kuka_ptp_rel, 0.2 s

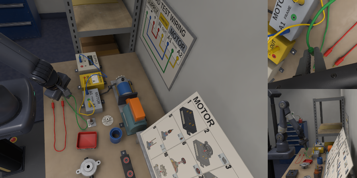R joints 7 16 131 27 22 7, 340 3 89, 24 14 -96, -59 -76 -26, 11. Torso joints 541. Base. Camera 430 -483 765, 28 53 -80, 94 -31 12

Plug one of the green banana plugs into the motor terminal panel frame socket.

PTP_REL {A1 -1.85, A2 -1.60, A3 0.39, A4 -10.19, A5 -7.30, A6 0.38}
GRIP(0.0)
